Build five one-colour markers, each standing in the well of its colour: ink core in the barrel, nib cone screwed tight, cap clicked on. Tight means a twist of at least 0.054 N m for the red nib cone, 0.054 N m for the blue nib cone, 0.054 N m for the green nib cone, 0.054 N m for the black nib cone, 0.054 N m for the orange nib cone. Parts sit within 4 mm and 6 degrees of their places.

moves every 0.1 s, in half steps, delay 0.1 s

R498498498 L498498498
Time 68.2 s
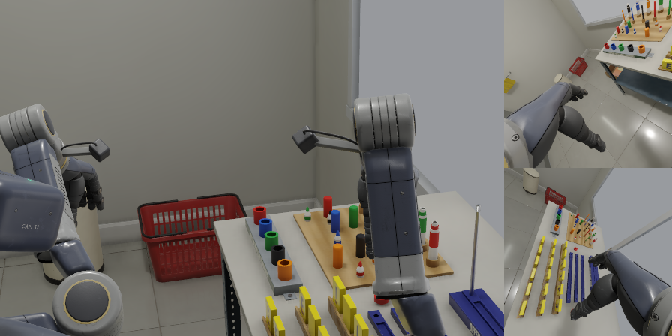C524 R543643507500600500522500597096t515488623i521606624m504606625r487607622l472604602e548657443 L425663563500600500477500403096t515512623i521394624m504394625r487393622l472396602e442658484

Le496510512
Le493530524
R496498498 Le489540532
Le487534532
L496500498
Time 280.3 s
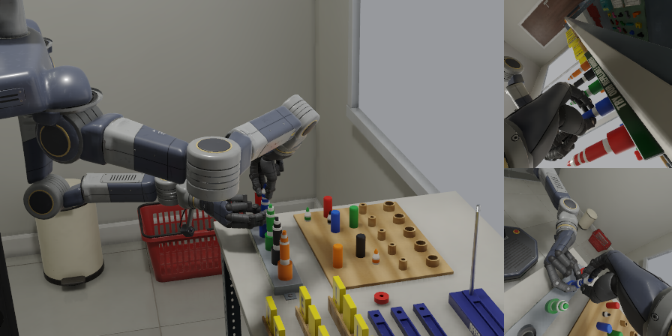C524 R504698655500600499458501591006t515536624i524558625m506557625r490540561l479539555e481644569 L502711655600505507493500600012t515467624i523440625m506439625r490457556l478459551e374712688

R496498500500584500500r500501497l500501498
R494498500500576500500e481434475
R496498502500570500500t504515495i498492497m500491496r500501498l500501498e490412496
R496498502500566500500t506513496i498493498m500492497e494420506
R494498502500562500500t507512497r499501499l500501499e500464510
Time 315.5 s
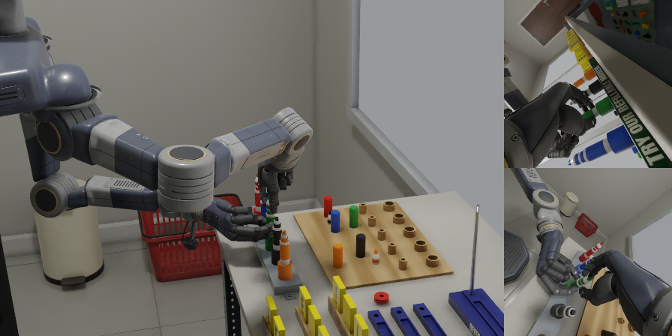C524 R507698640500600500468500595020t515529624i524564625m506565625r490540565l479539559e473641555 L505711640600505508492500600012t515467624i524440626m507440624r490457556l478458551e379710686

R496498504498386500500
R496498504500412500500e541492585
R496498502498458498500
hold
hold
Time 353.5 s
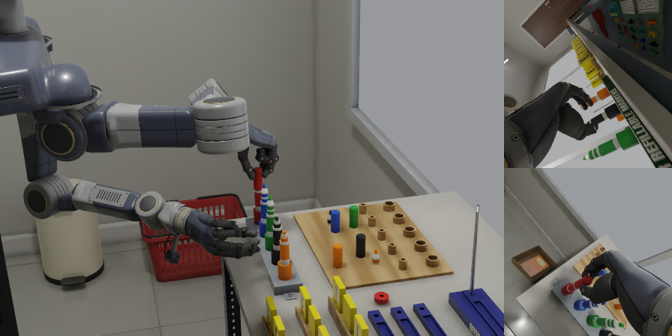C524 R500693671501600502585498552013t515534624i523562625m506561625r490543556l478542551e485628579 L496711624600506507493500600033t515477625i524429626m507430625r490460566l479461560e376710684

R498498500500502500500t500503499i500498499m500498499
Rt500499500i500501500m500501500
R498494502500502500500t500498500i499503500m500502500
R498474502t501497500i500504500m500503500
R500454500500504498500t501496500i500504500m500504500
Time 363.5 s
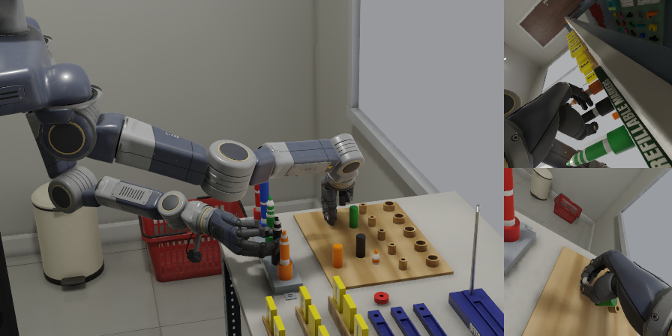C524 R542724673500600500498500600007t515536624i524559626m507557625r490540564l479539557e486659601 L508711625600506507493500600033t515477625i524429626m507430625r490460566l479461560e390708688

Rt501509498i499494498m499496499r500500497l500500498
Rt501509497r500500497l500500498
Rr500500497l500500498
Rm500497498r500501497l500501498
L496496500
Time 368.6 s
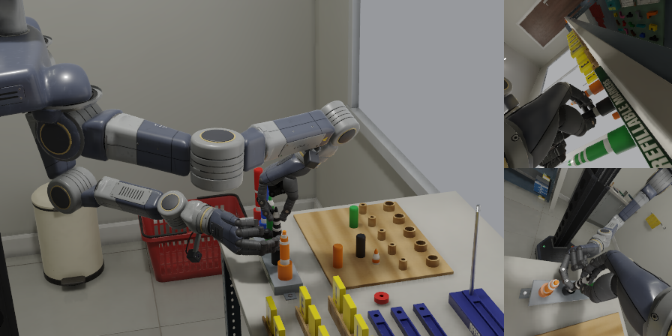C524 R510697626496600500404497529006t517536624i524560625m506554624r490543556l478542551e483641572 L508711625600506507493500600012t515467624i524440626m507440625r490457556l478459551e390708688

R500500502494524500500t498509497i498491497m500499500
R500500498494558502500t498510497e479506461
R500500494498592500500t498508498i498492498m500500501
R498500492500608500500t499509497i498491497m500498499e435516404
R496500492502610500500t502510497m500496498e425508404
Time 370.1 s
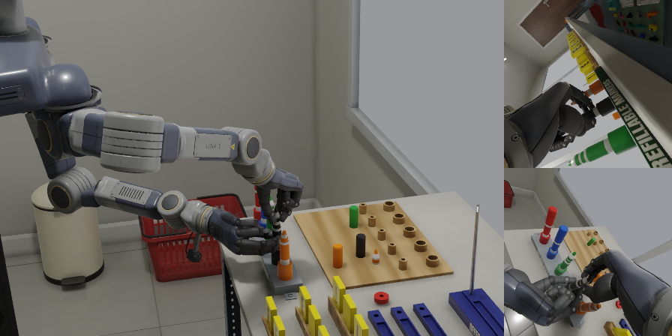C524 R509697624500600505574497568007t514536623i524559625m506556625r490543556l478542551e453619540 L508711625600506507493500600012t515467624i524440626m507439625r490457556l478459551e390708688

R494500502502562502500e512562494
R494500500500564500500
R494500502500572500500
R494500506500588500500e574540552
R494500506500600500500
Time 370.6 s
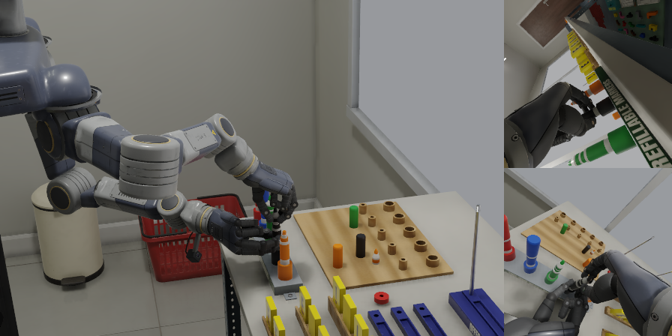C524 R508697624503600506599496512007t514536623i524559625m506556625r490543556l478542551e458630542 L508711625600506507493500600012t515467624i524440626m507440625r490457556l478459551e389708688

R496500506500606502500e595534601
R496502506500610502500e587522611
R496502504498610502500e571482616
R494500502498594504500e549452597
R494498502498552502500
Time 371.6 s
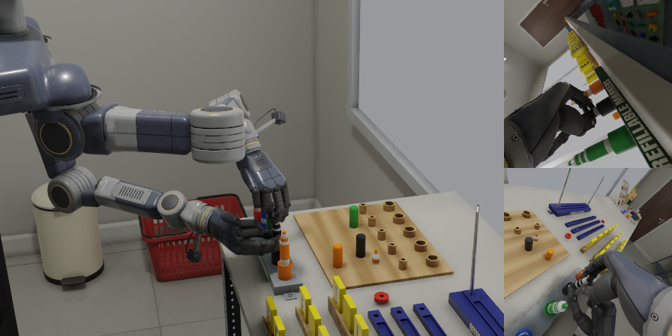C524 R508697625506600500552497415007t515535624i524559625m506555625r490543556l478542551e484630574 L508711625600506507493500600012t515467624i524440626m507440625r490457556l478459551e390708688

R504498504498482512500t499499500i500502500m500502501e496466500
R500498502498470506500t499498500i500503500m500503501
R498498500500450502500t499497500i500504500m500504500
R496498500502422500500m500504500
R494498500502402500500i500501500
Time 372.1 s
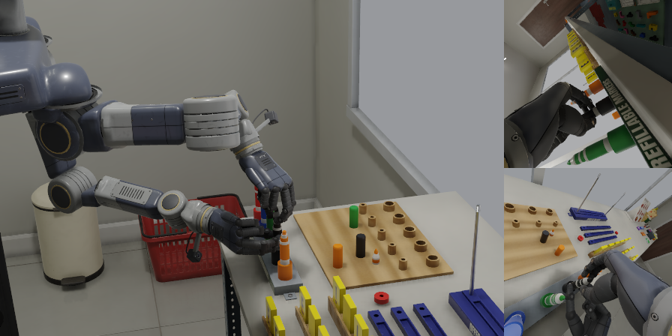C524 R509697626499600500577500437014t514532624i524563625m506559625r490543556l478542551e482624571 L508711625600506507493500600012t515467624i524440626m507440625r490457556l478459551e390708688

R494498498500396500500m500501500
R496498498500398500500
R498498500502402500500m500502500r500499501l500499501
R498498500502408500500r500499502e432480444 Lt502481494i498513495m499509496
R498496498502424498500m500502500l500500501e449484463
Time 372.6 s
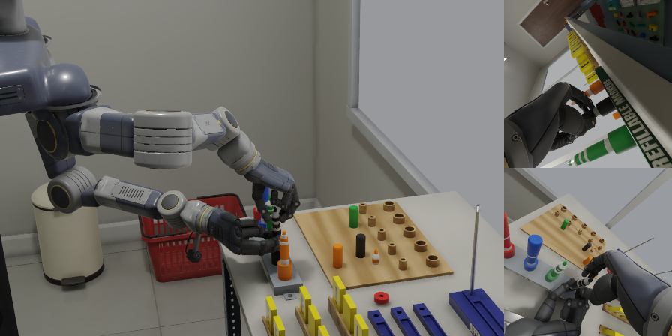C524 R508697625498600499596502527016t514532624i524563625m506562625r490543556l478541551e464621548 L508711625600506507493500600012t515467624i524440626m507440625r490457556l478459551e390708688

R500496498502438498500t501499500i500501500r500498503l501498502
R500498500502444500500t501498500m500501500r500497504l501499505
R500498500500446500500r500499506l500500504
R500498498500444500500l500500503
R500498500500442500500r500501503l500500502
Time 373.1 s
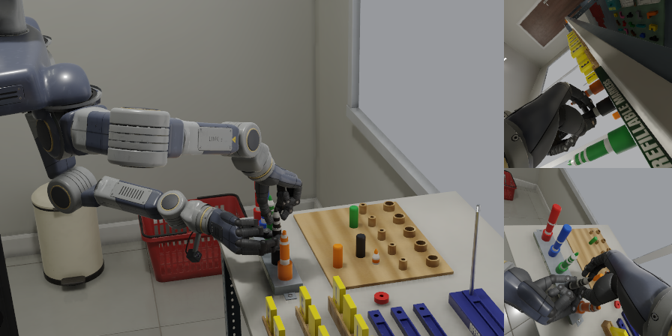C524 R509697625499600499565501576019t515530624i524564625m506564625r490540563l478540556e455618542 L508711625600506507493500600012t515468624i524441626m506440625r490457556l478459551e390708688

R498498500502442500500r500500502
R498500500500434500500r500500502l500500502
R498500502500418498500e533566521
R498500504500404498500
R500498502500398500500l501500501e566532556
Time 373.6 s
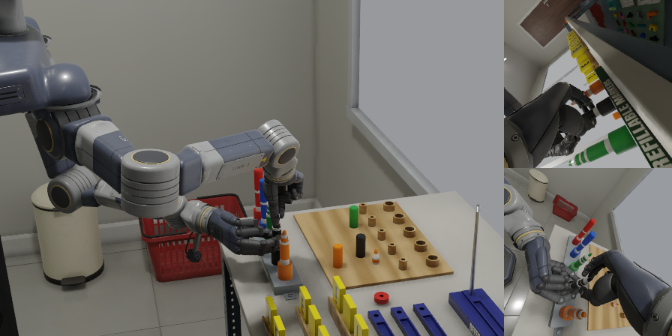C524 R509697625500600500504500600019t515530624i524564625m506564625r490541566l478540559e458637542 L508711625600506507493500600012t515468624i524441626m506440625r490457556l478459551e390708688

R500498502500396500500
R500498502500394500500e572500580
R498500502498394500500
R496498502498394498500e561486590
R494498504498410498500
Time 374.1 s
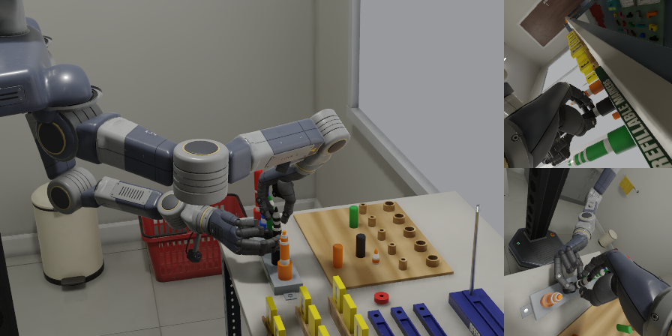C524 R510697625499600501418499557019t515530624i524564625m506564625r490541566l479540560e476641560 L508711625600506507493500600012t515468624i524441626m506440625r490457556l478459551e389708688

R496498502498452500500
hold
hold
hold
hold
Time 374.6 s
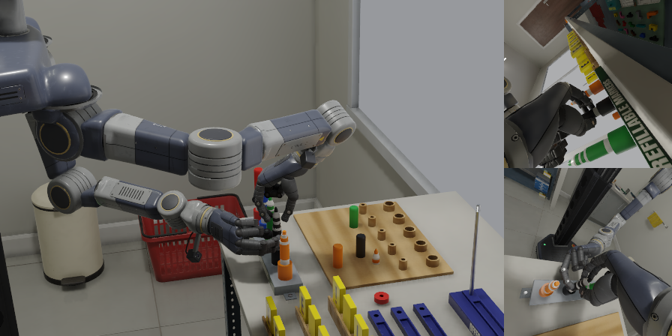C524 R509697625499600500404499528019t515530624i524564625m506564625r490541566l479540560e482640570 L508711625600506507493500600012t515468624i524441626m506440625r490457556l478459551e390708688

R498498502500500498500e500512502
Re498524500
Rt500502501i500496500m500496500e498528502
R498498500500502500500t500503501m500495500
R498498500498504500500t500504500i500495500m500495500
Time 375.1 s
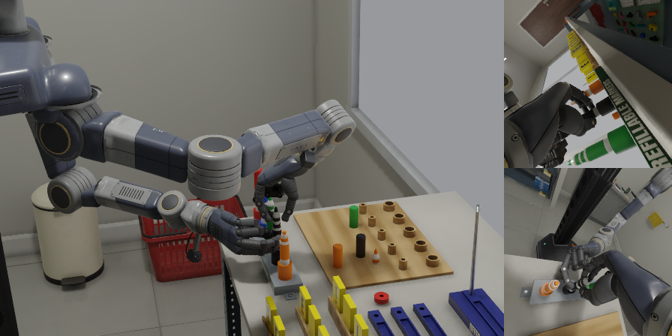C524 R510697625500600500404500529017t515531624i524562625m506562625r490541566l479540560e482644570 L508711625600506507493500600012t515468624i524441626m506440625r490457556l478459551e390708688

R498498500500508500500t500505500i500496500m500496500e500490496
R498498500500514500500t500504499i499499500m500498499e496494490
R498498500500524498500t501508498i499498499m500497498r500500497l500500498
R498498500500536498500t501508497i499497498m500496497
R498498498500564500500t501509498i499495499m500494498l501500497e469514451
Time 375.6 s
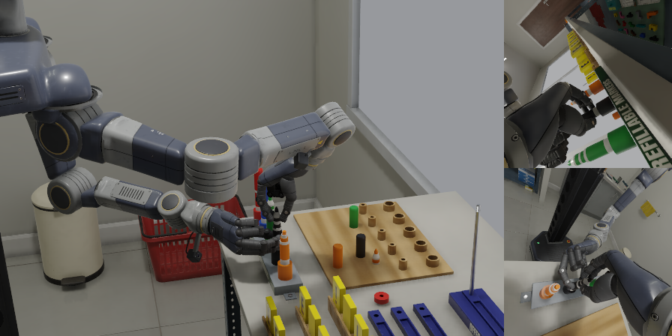C524 R510697625500600500410500543009t515535624i524559625m506559625r491541564l479540558e480644568 L508711625600506507493500600012t515468624i524441626m506440625r490457556l478459551e390708688

R498500498500592500500t501508498i499495499r499500497
R496500498500604500500l501500498
R494498498500606498500t501510497i499495498m499493497r500500497l500500498
R494498498500606498500t501511496i499494498r500500497l500500498e426506430
R496498500500604498500t501512496l500500498
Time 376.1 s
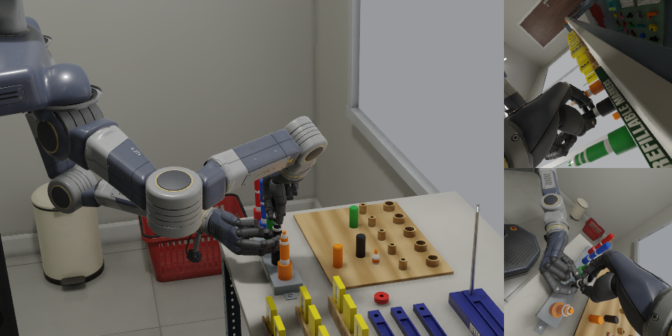C524 R510697624500600499477501597008t515536624i524558625m506559625r490540560l479540555e466650550 L508711625600506507493500600012t515468624i524441626m506440625r490457556l478459551e390708688

R496498502500596498500m500493497r500501497l500501498e445478454
R496498502500584498500l500501498
R496498500500578500500l500501498e477446479
R496498502500572500500e492438490
R494500502500568500500r499501499l500501499
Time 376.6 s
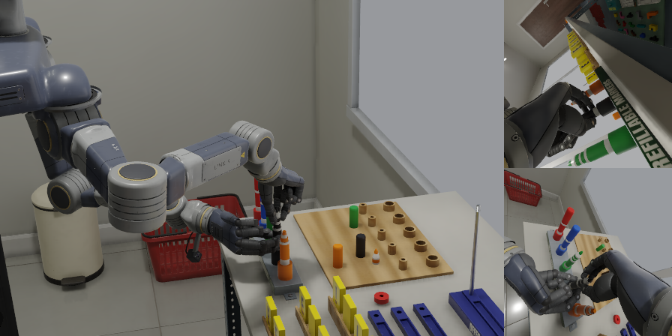C524 R509697624500600499558501582007t515536624i524558625m506559625r490541557l478541552e453641538 L508711625600506507493500600012t515468624i524441626m506440625r490457556l478459551e390708688

R494500502500568500500t501509497i499495498m500494497
R496500502500572500500t501508498m500495498r500501499
R498500504500576500500t501509497m500494497r500501499
R498498504500584498500t502511496i499494498m500493497e557514542
R498498504500596498500t502512496
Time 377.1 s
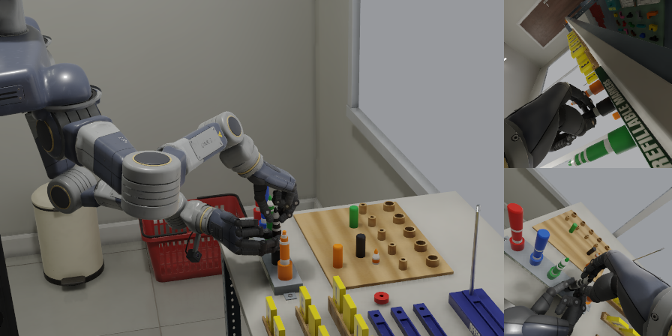C524 R509697625499600500596501526008t515536624i524558625m506559625r490542556l478542551e458638542 L508711625600506507493500600012t515468624i524441626m506440625r490457556l478459551e390708688

R498498506500604500500e585522586
R498498506500606500500e581520600
R498500504498606500500e573490602 Li497513495m500508497
R500500502498608502500e561450600
R500498500498588502500e538444575
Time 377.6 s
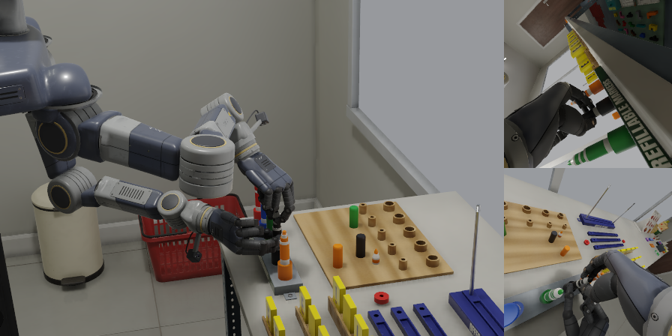C524 R509697626500600500575500434007t515536624i524558625m507559625r490543556l478542551e479640564 L508711625600506507493500600012t515468624i524441626m507440625r490457556l478459551e390708688

R498498500498544500500
Rt502510497i498496499m499494498
Rt501508498i499497499m499495498r500501500
hold
R498498502500498500500t501504499i500498499m500497499e500490500
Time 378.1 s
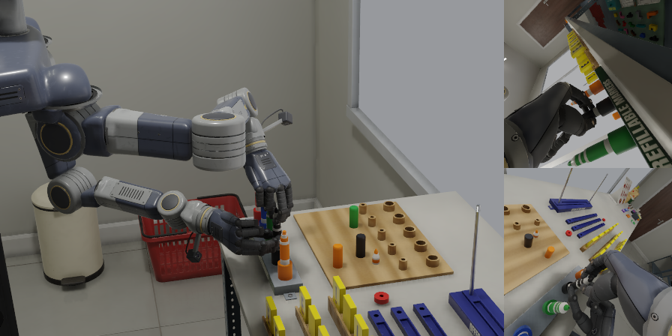C524 R509697625500600499552499415008t515536624i524558625m506558625r490543556l478542551e484634574 L508711625600506507493500600012t515468624i524441626m507440626r490457556l478459551e390708688

R498498502500492500500t500501500i500499500m501500500r500499500e498480496
R498498502500480500500t500499500i500502500m500502500e496470494
R496498502500468500500t500498500i500503500m500503500e489464480
R496498500502448500500t500497500i500504500m500504500
R494498500502420500500t500497499i500504500
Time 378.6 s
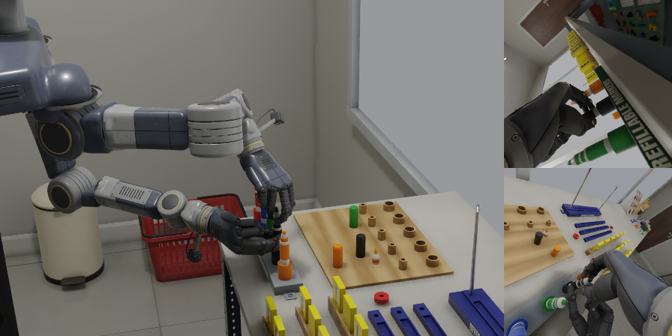C524 R509697626500600500568500427013t515533625i524560625m506561625r490542556l478542551e483627573 L508711625600506507493500600012t515468624i524441626m507440626r490457556l478459551e390708688

R494498498500400500500m500503500r500500502l500499501
R496498498500394500500t500498500r500499504l500498504
R496498500500398500500l501497504e425484412
R496498500502404500500r500499506l501499505
R498498500502410500500e434474448
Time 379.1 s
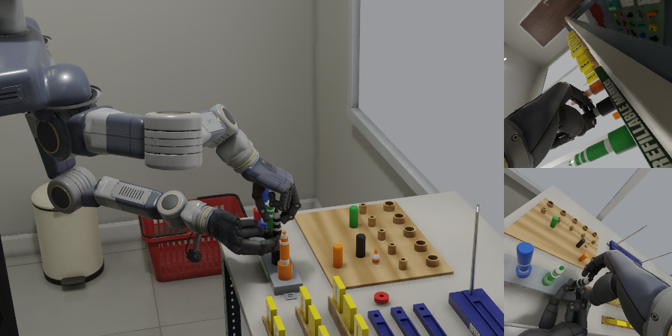C524 R509697625499600499599501511020t515530624i524564625m506564625r490541560l478539555e467623551 L508711625600506507493500600012t515468624i524441626m507440626r490457556l478459551e390708688

R500498500502424500500r500499505l500501503
R500496500502438500500r500500502l500500502e469488481
R500498500502444498500r500500502
R502498498502446498500
R502498498500446500500l501500501e491550482
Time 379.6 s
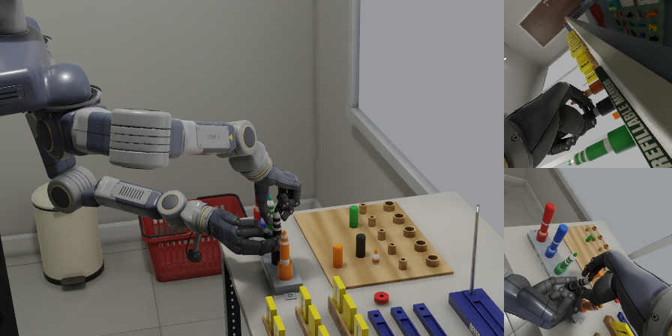C524 R509697625500600499572501570020t515530624i524564625m506565625r490540566l478539559e456618542 L508711625600506507493500600012t515468624i524441626m507440626r490457556l478459551e390708688

R500498500500444500500
R496498502500440500500
R498498502500430500500
R498498502500416500500e535562523
R498500502500404500500
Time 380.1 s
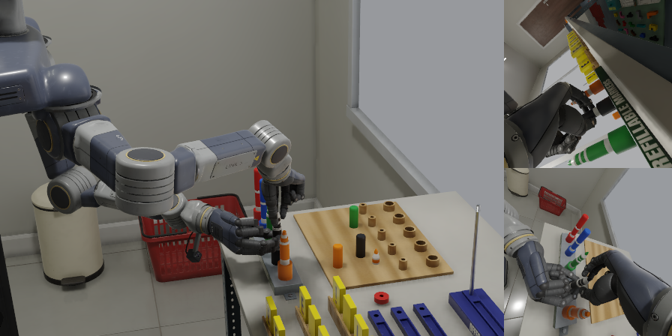C524 R509697625499600500520501598020t515530624i524564625m506565625r490540566l479539560e456635540 L508711625600506507493500600012t515468624i524441626m507440626r490457556l478459551e390708688

R500500502500398498500e566526558
R500500502500396498500
R498498502500394500500e572500582
R496498502498394500500
R496498502498394498500e561486590
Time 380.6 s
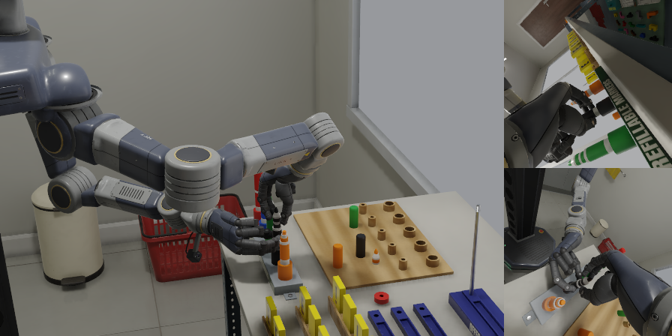C524 R510697625500600501429499571020t515530624i524564625m506565625r490540566l479539560e473642556 L508711625600506507493500600012t515468624i524441626m507440626r490457556l478459551e390708688

R496498502498414500500
R496498502498458500500
hold
R498498498
hold
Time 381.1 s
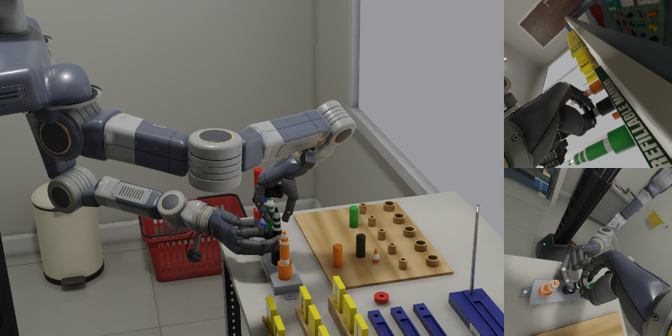C524 R510697625499600500404499529020t515530624i524564625m506565625r490540566l479539560e482641570 L508711625600506507493500600012t515468624i524441626m507440626r490457556l478459551e390708688

Rt500505500i499496500m500495500
R498500502500502498500
R498500500500506498500t500505500i500496500m500495500
R498498500500510500500t500503500i500496500m500496500
R498498500500516500500t501504499i500499500m500498499r500500499e496494490
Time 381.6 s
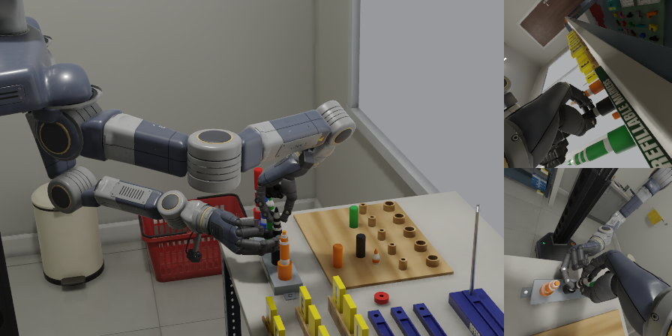C524 R510697625500600500405500532011t515534625i524560625m506560626r490540566l479539560e482641570 L508711625600506507493500600012t515468624i524441626m507440626r490457556l478459551e390708688

R498498500500526500500t501508497i499498499m500496498r500500497l500500497
R498498498500548500500t502511496i499497498m500495497
R498498498500578498500i499495498r500500497e460514437
R496498496500596498500t501511497i499493498m499493497r500500497l501500498e446506422
R496498498500602500500r500500497l501501498
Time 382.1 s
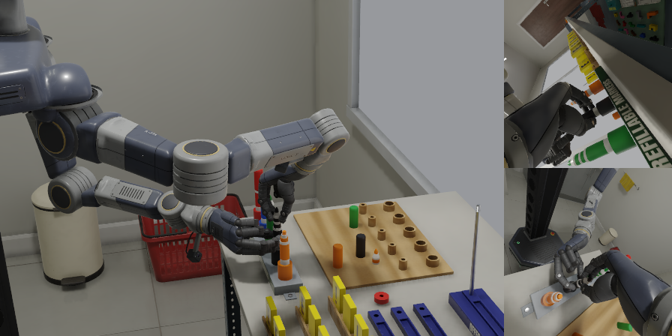C524 R510697625500600499431501573008t515536624i524560625m507559625r490540563l479539557e476642560 L508711625600506507493500600012t515468624i524441626m507440626r490457556l478459551e390708688

R494498500500604500500r500500497l501501498e430498426
R494498500500606498500t501512496r500500497l500500498
R494498500500600498500e438464448
R496498502502586498500r500501497l500500498e457436467
R496498502500578498500
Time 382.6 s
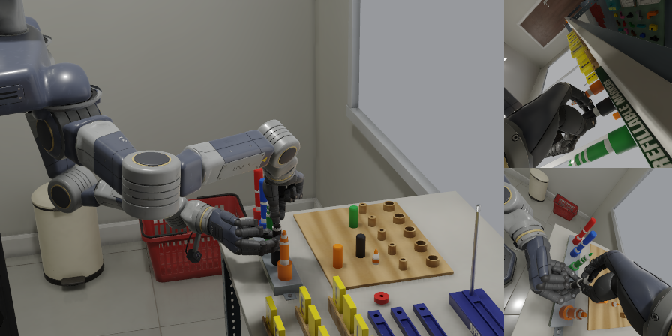C524 R509697625500600499521501598007t515536624i524559625m506558625r491540559l479540553e458638542 L508711625600506507493500600012t515468624i524441626m507440626r490457556l478459551e390708688

R496498502500570498500e488408504
R496498502500560500500r499501499l500501499e498420514
R494498502500556500500e504460514
R494500502500556500500e506508502
R494500502500562500500t501511496r500502499l500501499e512554494
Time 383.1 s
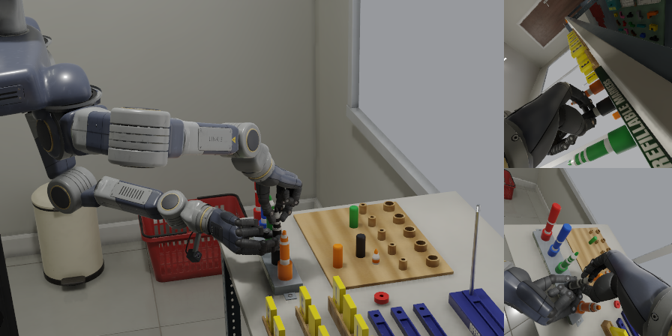C524 R509697625500600499573501568007t515537624i524559625m506558625r490542556l478541552e455618542 L508711625600506507493500600012t515468624i524441626m507440626r490457556l478459551e390708688

R498498502500572500500
R500498504500580498500
R498498506500592498500
R498498506500602500500e580528574
R500498504500604500500
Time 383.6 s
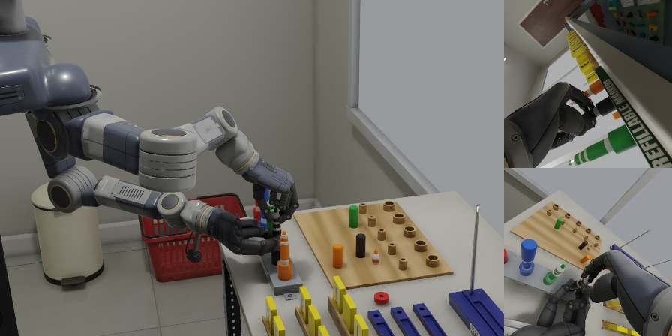C524 R509697626500600500600500499007t515537624i524559625m506558625r490543556l478542551e465630547 L508711625600506507493500600012t515468624i524441626m507440625r490457556l478459551e390708688

R498500502498604500500e573522598
R498500502498606502500e563488604
R498498502498596502500e545456591
R498496502498556500500
R496496500498518500500e507486518
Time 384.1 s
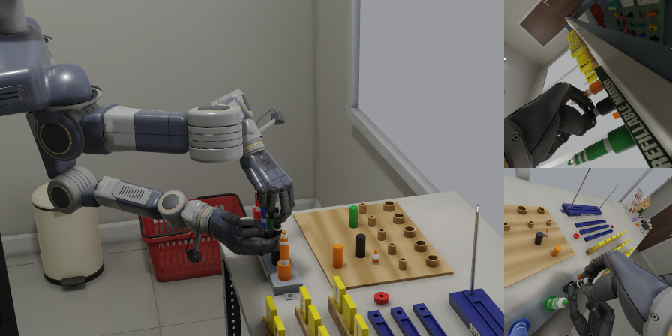C524 R509697626500600500560500420007t515536624i524559625m506558625r490543556l478542551e483629572 L508711625600506507493500600012t515468624i524441626m507440626r490457556l478459551e390708688

R496498498
hold
Rt501508498i499496499m500496499
R498498502500494500500t500502500i500499500m500499500
R498498500500486500500t500499500i500501500m500501500
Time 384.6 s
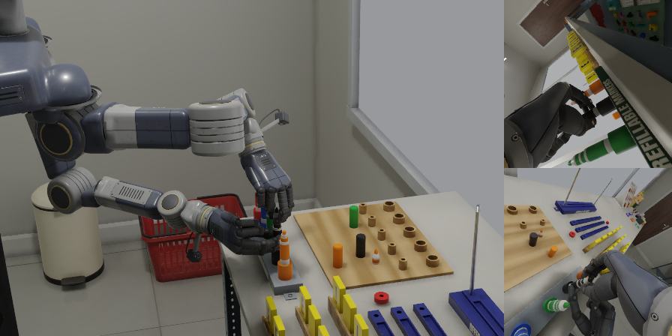C524 R509697626500600500558500418008t515536624i524559625m506559625r490543556l478542551e484627574 L508711625600506507493500600012t515468624i524441626m507440626r490457556l478459551e390708688

R496498500500472500500t500498500i500502500m500502500
R496498500500454500500t500497500i500504500m500504500
R496498500500424500500e466474443
R494498500500398500500i500501500
R494498498500388500500t500498500i500501500m500502500r500499502l500499501e427474406
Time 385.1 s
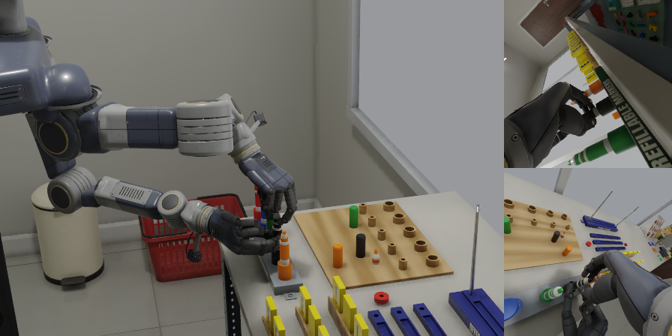C524 R509697626499600500590500455016t514532624i524563625m506563625r490543556l478542551e479624566 L508711625600506507493500600012t515468624i524441626m507440626r490457556l478459551e390708688

R496498498500390500500r500498506l501498505
R496498498502404500500t501498500r500498504l500498504e424502424 Li498512495
R496498500502416500500r500498506l500500504
R498498500502424500500r500499505l500499504
R500498500502434500500l501499504
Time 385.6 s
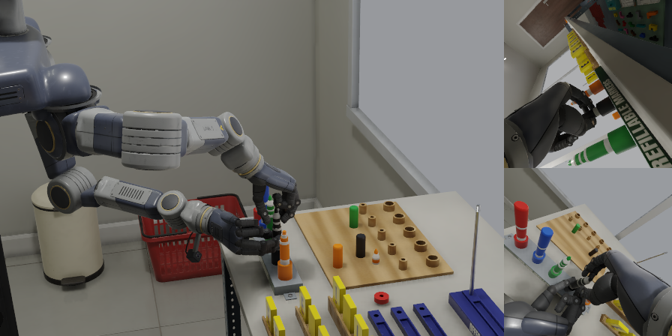C524 R508697625499600499589501545019t515530624i524564625m506564625r490540562l478540556e460620545 L508711625600506507493500600012t515468624i524441625m507440626r490457556l478459551e390708688

R502496500502442500500r500500502
R502496500502446498500r500500501
R500498498500444498500e494546484
R498498500500438500500
R498498502500432500500
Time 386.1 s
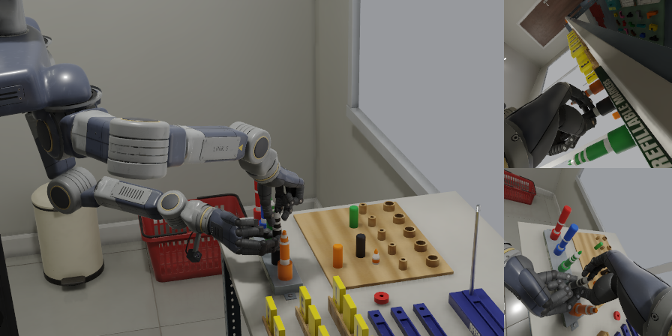C524 R509697624500600499551501586019t515530624i524564625m506564625r490540566l479539559e455622541 L508711625600506507493500600012t515468624i524441625m507440626r490457556l478459551e390708688

R498500502500430500500e522568509
R500500502500416500500
R500498502500398500500e561544550
R500498502500388500500
R500498502500386498500e576506582
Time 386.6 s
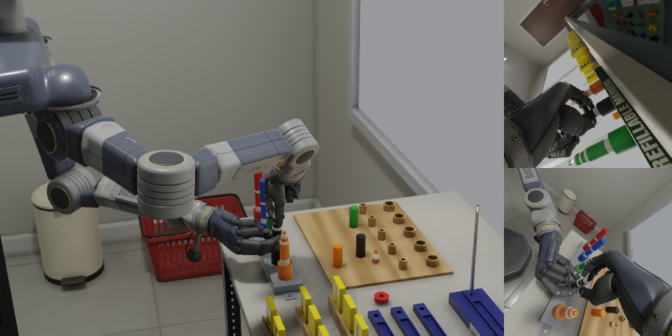C524 R510697625500600500472500596019t515530624i524564625m506564625r490540566l479539559e464640546 L508711625600506507493500600012t515468624i524441625m507440626r490457556l478459551e389708688

R496500504498386500500
R496498504498390500500e565488594
R496498504498426500500
R496498500498472498500
hold
